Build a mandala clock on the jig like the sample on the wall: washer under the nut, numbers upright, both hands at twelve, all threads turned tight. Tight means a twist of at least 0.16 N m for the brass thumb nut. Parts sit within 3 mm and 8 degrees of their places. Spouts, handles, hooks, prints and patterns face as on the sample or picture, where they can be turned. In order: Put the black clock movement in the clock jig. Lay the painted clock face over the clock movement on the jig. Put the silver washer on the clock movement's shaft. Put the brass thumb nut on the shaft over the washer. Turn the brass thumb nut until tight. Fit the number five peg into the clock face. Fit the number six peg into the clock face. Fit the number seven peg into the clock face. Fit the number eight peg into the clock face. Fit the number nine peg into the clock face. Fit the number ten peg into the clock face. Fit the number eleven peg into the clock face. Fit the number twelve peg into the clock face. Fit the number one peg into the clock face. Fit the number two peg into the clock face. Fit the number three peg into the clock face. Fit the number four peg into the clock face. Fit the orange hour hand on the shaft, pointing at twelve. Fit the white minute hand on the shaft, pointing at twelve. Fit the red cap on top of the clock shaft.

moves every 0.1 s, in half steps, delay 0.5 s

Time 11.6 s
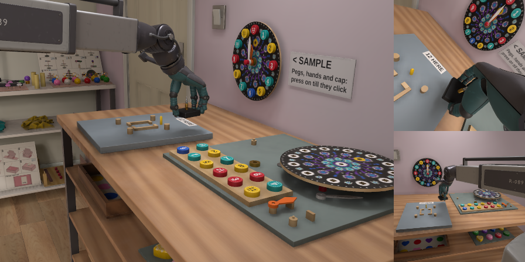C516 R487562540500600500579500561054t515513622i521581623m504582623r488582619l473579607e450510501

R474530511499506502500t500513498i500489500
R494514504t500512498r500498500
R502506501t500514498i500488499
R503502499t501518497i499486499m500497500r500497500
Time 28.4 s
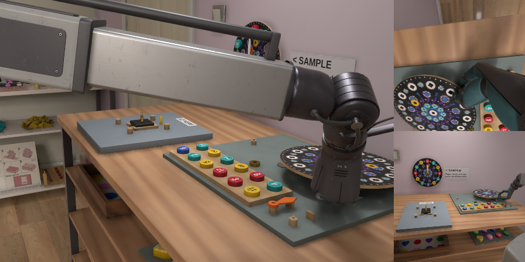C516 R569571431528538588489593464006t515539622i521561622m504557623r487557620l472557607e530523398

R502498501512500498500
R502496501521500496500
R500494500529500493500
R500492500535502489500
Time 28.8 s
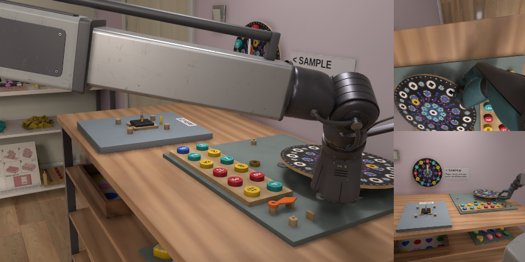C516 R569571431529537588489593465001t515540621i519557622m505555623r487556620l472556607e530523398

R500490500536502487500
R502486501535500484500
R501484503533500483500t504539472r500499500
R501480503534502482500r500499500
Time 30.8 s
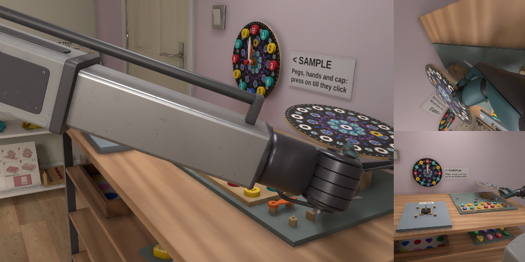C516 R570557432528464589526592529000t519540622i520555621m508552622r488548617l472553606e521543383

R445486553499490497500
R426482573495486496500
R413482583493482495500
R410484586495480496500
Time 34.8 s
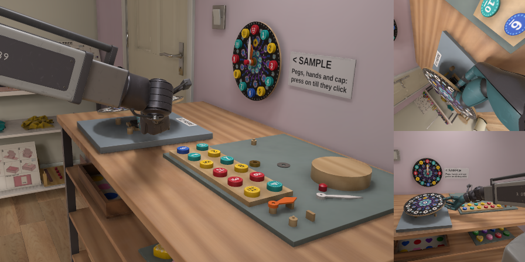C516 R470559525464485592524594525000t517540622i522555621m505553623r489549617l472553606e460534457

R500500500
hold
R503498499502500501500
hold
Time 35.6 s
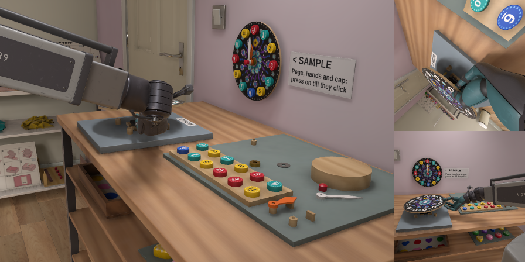C516 R470559525469482593513596523000t517540622i522555621m505553623r489550617l472553606e460534457

R502504501499498502500
R500508500496498500500
R502512501492498499500
R502514501490500498500
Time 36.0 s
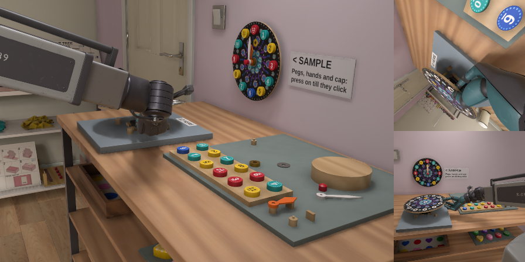C516 R470559525469482593513596523000t517540622i522555621m505553623r489550617l472553606e460534457

R502514501492500499500t499541470i498487495
R500514500491500501500
R500516500490500502500
R502518501488500504500i500483494r500496498
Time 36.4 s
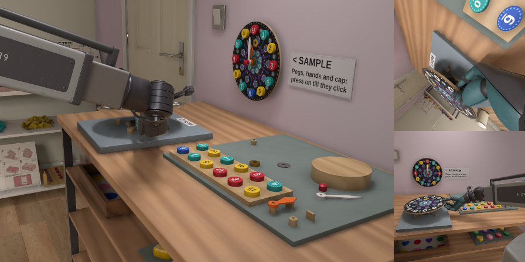C516 R470561525468485593513597520000t517540622i522555621m505553623r489550617l472553606e460534457

R503520499483500504500t501532481i500487495m500492496r500497499l501499500
R503516499477500503500t498512495i500495499m500497499r500499499l500500501
R503512499473500502500t499500500i499501500m500501500r500499500
R502512501470500500500t500499500i499501500r500500499l499502500
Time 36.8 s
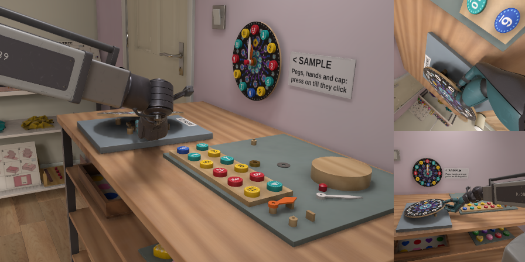C516 R470564525468492594514598513000t516540622i520556621m504554623r489549617l472553606e460534459

R500510500466500499500i499502500l499503500
R502506501464502498500t500501499m500501499r501500499l499503500
R502506501464502498500t500499499i500504501m500503500r501501499l500503500
R503504499465502496500t499494499i500507501m500508500r500505500l499507500
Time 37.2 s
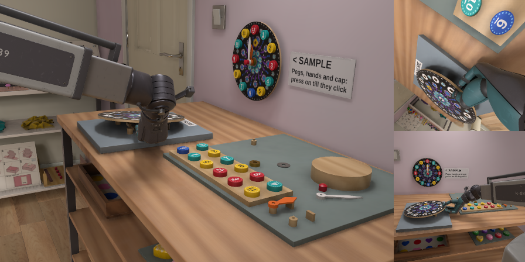C516 R470569525468505595512599499001t516539622i520556621m504554623r488551617l472553607e461533461

R503500499469502496500t499490499i501511501m500510500r500512500l500512501
R503498497476502494500t499490499i501509500r499512500
R503498497484500496500t499496500i501505500r499512500l500508500
Ri501500500r499507500l502503500
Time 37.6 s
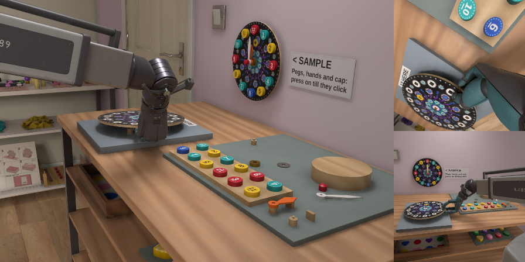C516 R470571525469528591513596475005t516537622i519558622m504556623r488554618l471556607e461526468

Rt500502501m500501500r500500501
Ri500497500r500496501l501499500
Rr500495501
hold
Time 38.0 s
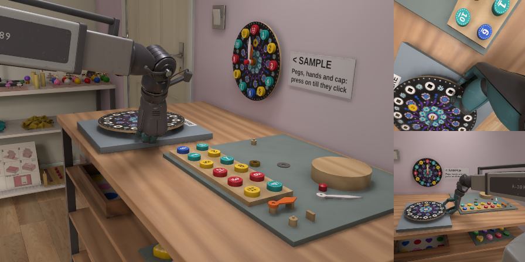C516 R470572524472547584516588456025t515527621i520568623m504565623r488567618l471567608e460520476

R502500496
R504500491498500499500
R506500485496500500500
R509498480494500500500
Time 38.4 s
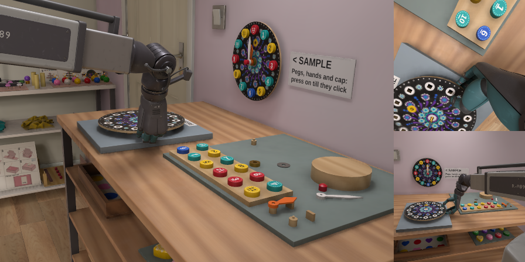C516 R470572524471549583516587454024t515528622i521567623m504566623r488569619l472569608e459519477

R511496474494500498500
R512494472494500498500
R510484476494500498500
R510472482
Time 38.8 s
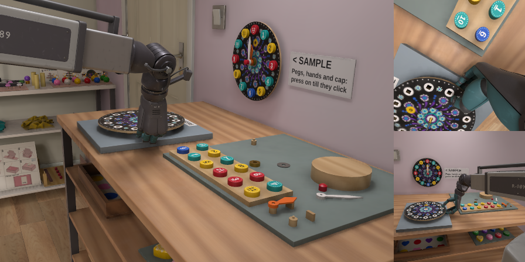C516 R471572523472550582516587453023t515529622i521566623m504566623r488567620l472568608e460519476

R506460490498500499500
R504456495
R503464497
R503476499
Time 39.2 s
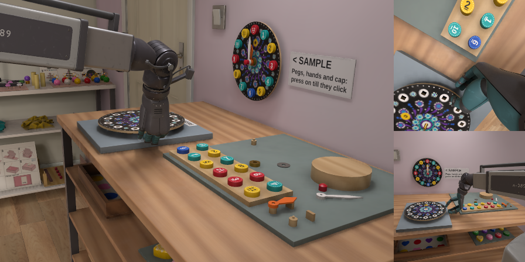C516 R473571518472553580517585450023t515529622i521566623m504567623r488567620l472568608e460518474

hold
R502496501
hold
hold
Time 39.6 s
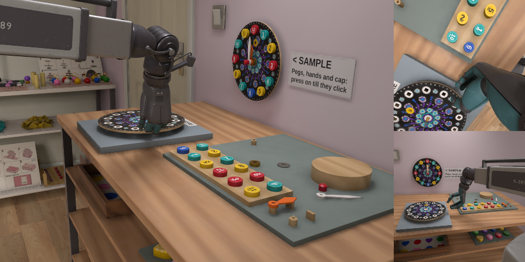C516 R473563516473555579518584448023t515529622i521566623m504567623r488567620l472568608e460511472

R501500498
hold
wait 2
Rt500499500i500502500m500499500
Rt500491502i500511501m500493497r500496498
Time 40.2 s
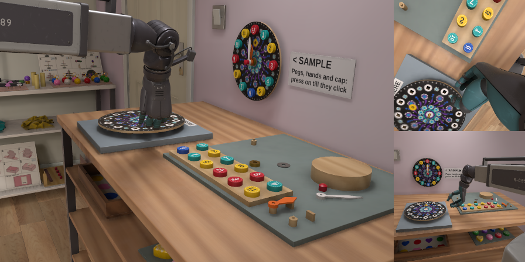C516 R473561516473554579518584449023t515529622i521566623m504567623r488567620l472568608e461508472

Rt500478502i498524499m501483488r501483490l503490497
Rt500467500i495532496m501477475r502472476l507474487
Rt500471499i495526495m502478470r503471464l509467471
Rt500480498m501488481r503482472l507476467
Rt500491498i499506498m501494487r501492482l503489476
Rr501499494l502498489
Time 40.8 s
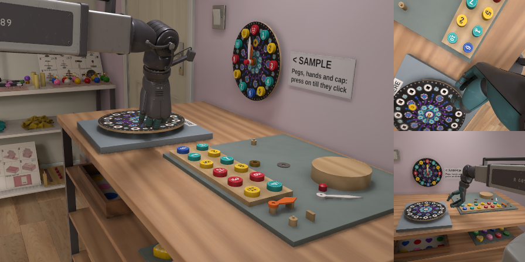C516 R473561516473554579518584449025t515527623i521569623m504565622r488566619l472568608e460508472

Rm500498495r500499496l501499496
R510500498498496499500t500503500i500497501l501500497
R520498493494488498500t500507500i499493502
R538494486489476495500t500510500i499491503
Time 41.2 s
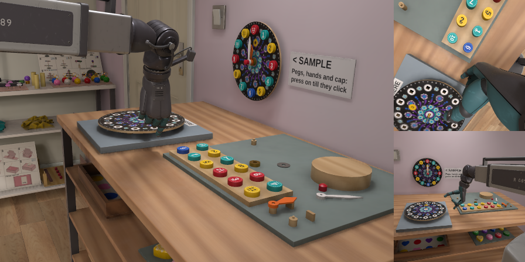C516 R473561516473554579518584449062t515494623i516601619m506539593r491533586l480535584e460508472

R561492480482462492500t500511500i499490502r500500499l501500500
R575494475479452487500t500510497i500490496
R581494473478446484500t500511489i500490491
R581496471480444481500t500510487i501490486
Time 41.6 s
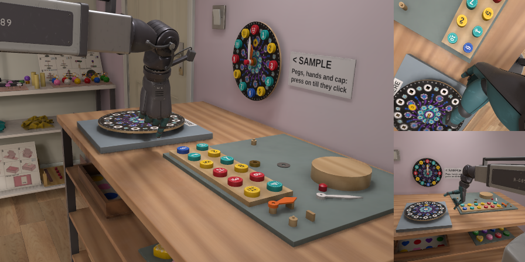C516 R474561516472555579519584448064t515491622i516603619m506536587r491532579l481532572e461508472

R581498473481444479500t501509488i502490487
R579500472481444477500t501507493i502491492
R579502472485444474500t501506496i501496496
R577506472489444474500t500505497i500497499
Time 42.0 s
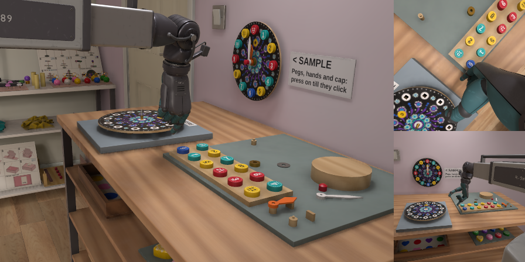C516 R484560511458565563537576446045t515503622i515591621m506536587r491531578l482532571e473505476

R578508470492444473500t500502499i500497499
R576510469495446470500t500506499i501491498m500499497r500499496l501500497
R576512469498444469500t500501500i500499500m500501500r500500499l501500500
R574514468500444470500m500501501l500500501
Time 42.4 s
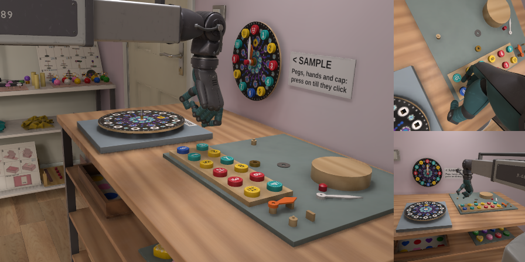C516 R501560504448579532567561458027t516515608i516578606m506536587r491532578l482532571e487503481

R574516468502444468500i499504501m500501502r500500501
R572520467507444468500
R573522466511442470500
R574524464514442471500
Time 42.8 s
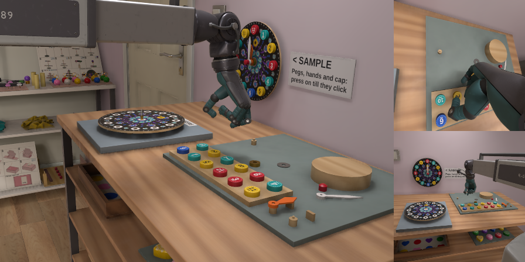C516 R518562497457590507589543487019t516520606i517573605m506536586r491531578l482532570e493504479

R573526466516444472500
R563526470516454476500
R547526476513466484500
R528522484508478490500
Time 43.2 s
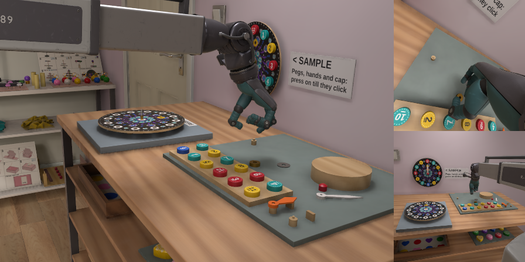C516 R534565490478597494594523526020t516521605i517574605m506537587r491531578l481532570e499509469

R514516493504490495500
R503510499
hold
hold
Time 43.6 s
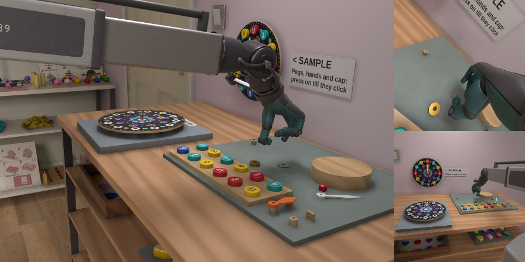C516 R549570483498600498578503562020t516521605i517574605m506537587r491531578l481532571e508517453

hold
hold
hold
hold
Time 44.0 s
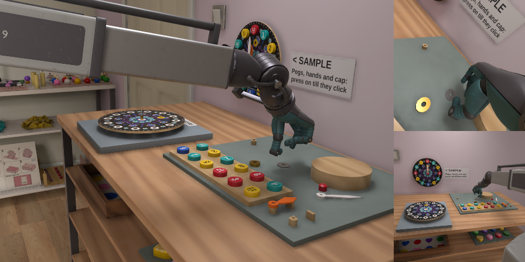C516 R553574481502600502572497569020t516521605i517574605m506537587r491531578l481532571e512521449

hold
R501506498
R501512498
R501520498
R500526500
R500530500
R501530498
R501524498
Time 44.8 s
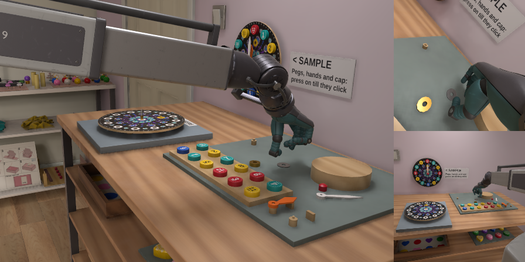C516 R553575481502600502572497569020t516521605i517574605m506537587r491531578l481532571e511522449

R500516500
R500514500
R502516501t501500500
R502518501
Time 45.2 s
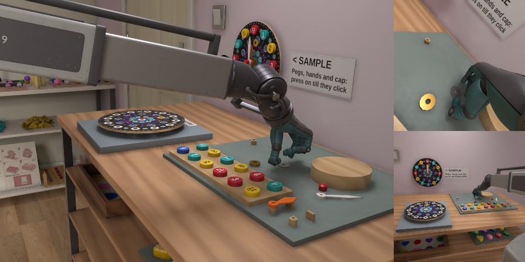C516 R553580481502600502572497569020t516521605i517574605m506537587r491531578l481532571e511526449

Rt501501500i500498500
Rt501505499i500495500
Rt501508499i501491500
Rt501511500i501489500
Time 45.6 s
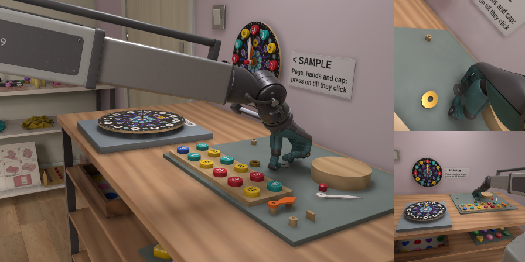C516 R553583480502600502572497569019t516522605i517575605m506537587r491531578l481532571e512529448

Rt501510500i501489500
R498516499500498500500t501500500i500499500m500499499r500500499l501500499
Rt501502499i500498499m500498496r500499496l502500497
Rt501505498i501495498l502499496
Rm500498496r500499496l502499496
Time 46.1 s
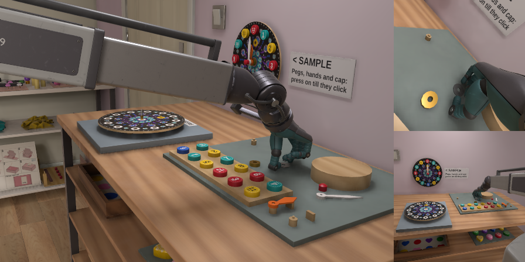C516 R553583480503600502572497569015t516524604i517573605m506536587r491531578l481532571e512529449

Rt501507499i501493499m500498496r500499496l502499496
Rm500498496r500499496l501499496
R500514500499500502500m500499496r500499496l501499496
Rm500499496r500499496l501500496
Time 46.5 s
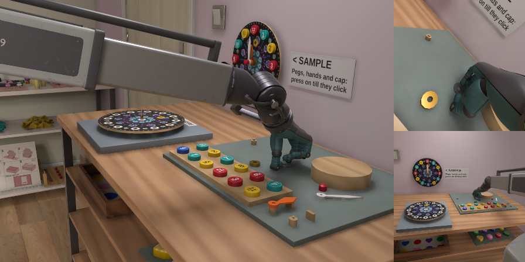C516 R553583481503600503572496570008t517529602i518567603m506535585r492531576l482532569e512530448

Rm501499496r500499496l501500497
R500512500m501499496r500499496l501500497
R500508500m500499496r500499496l500500498
R500500500
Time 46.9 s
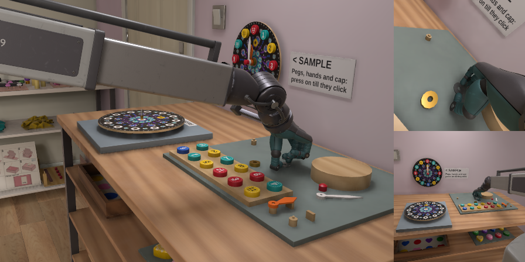C516 R553583480503600503572496570006t517529603i518567604m506533580r492530573l483530564e512530448

R500490500t501507498i501492498m500500497r500500496l500501499
R497480503
R491470507t501508497i502491496m500501498
R471458523
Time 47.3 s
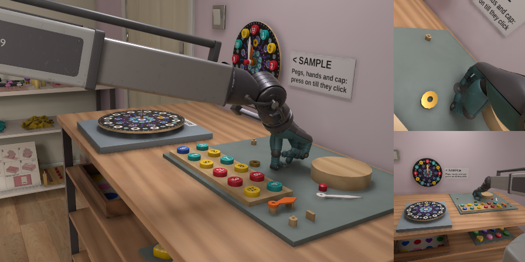C516 R553583480503600503572496569006t517529603i518567604m507532575r492528568l484530559e512530448

R448450541
R426452558
R410460571499500502500
R401472576
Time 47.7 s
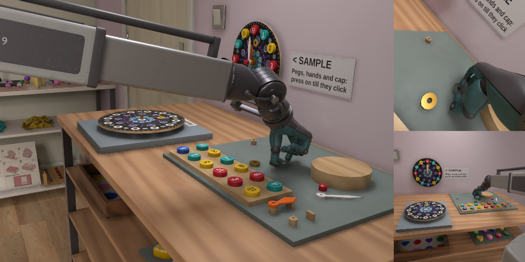C516 R552580481502600502572497570005t517529604i518567605m507532572r492528565l483531557e511527448

R400478579499500502500
R399480581
R399480581499500502500
R398482579
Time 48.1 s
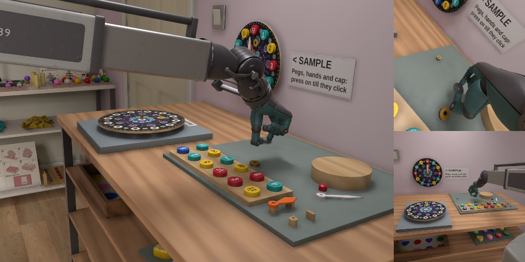C516 R537569493502600502572497569005t517529604i518567605m507532571r492528565l483531557e497517458

R398482579
R399484581499500502500
R400486579
R400490579
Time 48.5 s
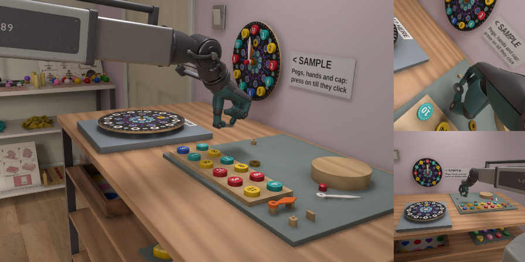C516 R518565508502600501572498569005t517529604i518567605m507532571r492528565l483531557e482514468

R398492579499498502500
R400496579
R402500578
R416504567501500503500
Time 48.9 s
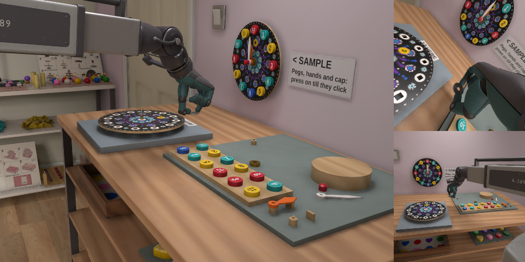C516 R496562525502600500572499569005t517529604i518567605m507532571r492528565l483531557e463510482

R433508552
R462510529
R484508513
hold
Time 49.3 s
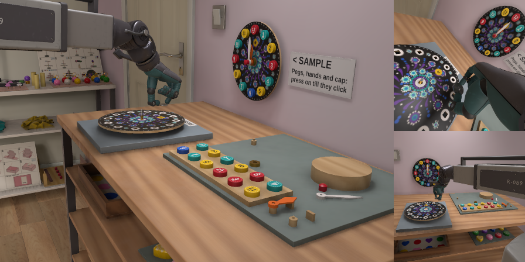C516 R474560542501600500572499570005t517529604i518567605m507532571r492528565l483531557e445509497

R502502501
hold
R503500499
hold
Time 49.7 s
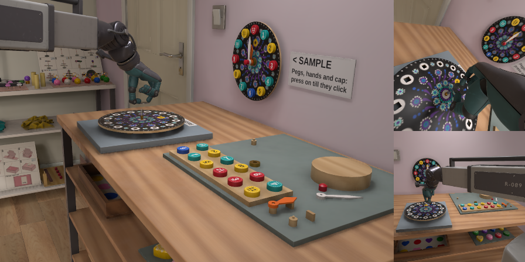C516 R461562551500600500572500570005t517529604i518567605m507532571r492528565l483531557e433510507

hold
hold
hold
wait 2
R503500497
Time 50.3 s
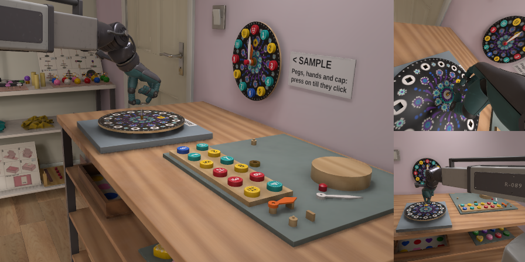C516 R461562552500600500572500570005t517529604i518567605m507532571r492528565l483531557e433510507

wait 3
R500502500
R498506499503500499500
R496512498504500495500
R494516498507500494500
R496520498
R499520497503500499500
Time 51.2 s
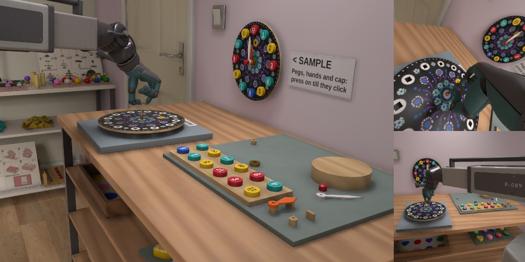C516 R461562551500600500572500570005t517529604i518567605m507532571r492528565l483531557e433510507

R503518499
R503518499
R503520499
R501520498
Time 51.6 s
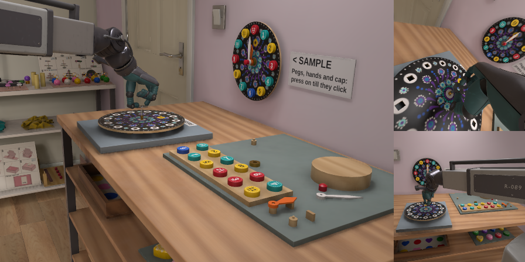C516 R460565551503600504572495570005t517529604i518567605m507532571r492528565l483531557e431513505

R502518501
R502516501
R503516499500500500500
R503510499t500506498i501493496m500500499
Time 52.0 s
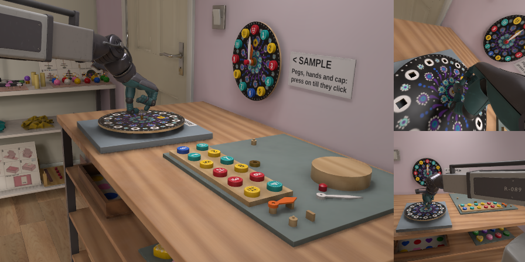C516 R460570551503600504572495570005t517529604i518567605m507532571r492528565l483531557e430518505

Rt500502499i500498499r500500499
Rt500499500i500501500m500500501r500500501
Rm500500501r499500500
Rt500498500i500502500r500500499
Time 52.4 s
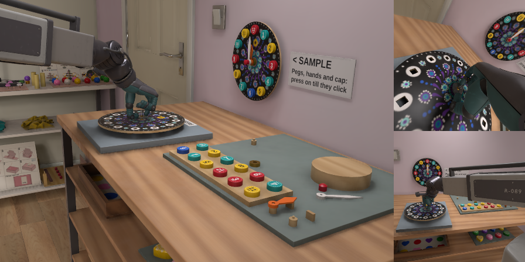C516 R460573552503600504572495570005t517529604i518566605m507532571r492528565l483531557e430521505

Rt500496500i499504500m500501506r500500503l500500505
Rt500494501i499506501m500502509r500501506
Rt500495500i499505500m500502509l499501510
Rm500503508l499501506
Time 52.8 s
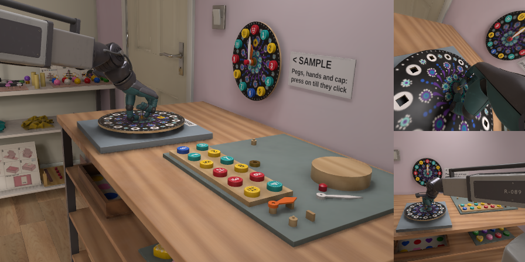C516 R460574552503600504572495570006t517529604i518567605m507532571r492528565l483531557e430521505

Rm499502507r499502505l500501504
Rr499502505l500501502
Rm500501503l500501502
Rr500501503l500501502
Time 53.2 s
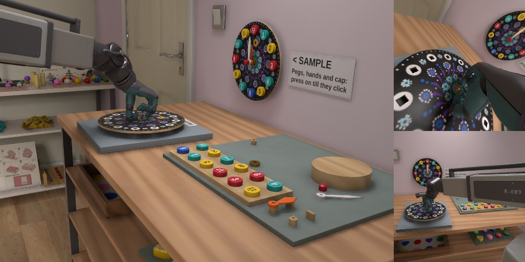C516 R460574552503600504572495570014t517524604i517572605m507534578r492529570l483531561e430521505

Rl500500504
Rm500500501
hold
R501492498
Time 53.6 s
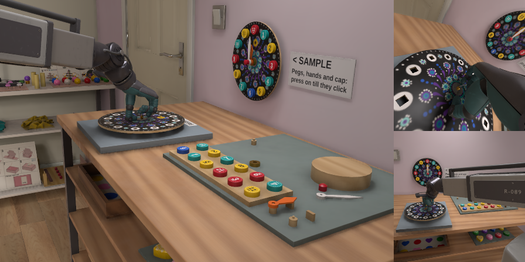C516 R460574552503600504572495570018t517523604i517574605m506536586r491531577l482532567e430521505

R501482498
R503468497
R509458493500498500500t500501500i500499500
R526454479500492500500t500502500i500498500m500500499r500500499l501500500
R545460460500486500500t500501500i500499500m499500500
R566472441499478502500
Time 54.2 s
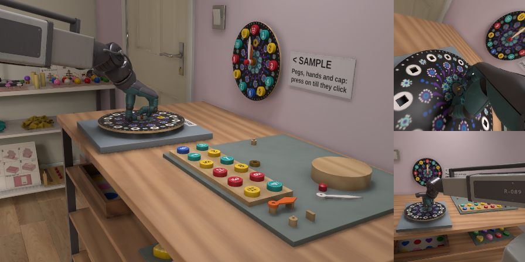C516 R460573551503600504572494570018t517523604i517574605m507536587r491532578l482532570e430521505

R581484426499474502500t500499500m500500501l500501501
R591494417500472500500
R594498416500470500500
R593500418500470500500
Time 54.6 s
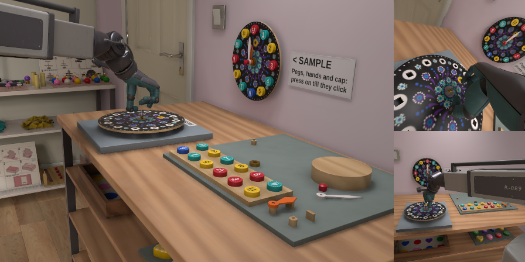C516 R462565549504600504570494571017t517523604i517573605m507536587r491532578l482532570e432514503

R591502417500470500500
R592506415500470500500
R592508415498470499500
R592512415498470499500
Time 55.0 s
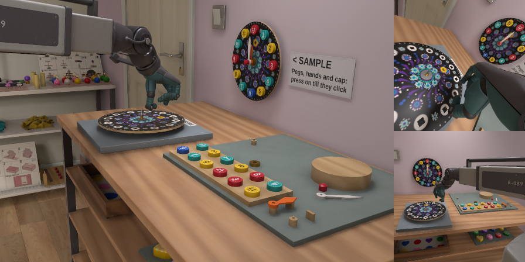C516 R477561535502600504556495582016t517523604i517573605m506536587r491532578l482532570e449511488

R591516417497472501500
R591520417499472502500
R593524418500470500500
R590528419498470499500
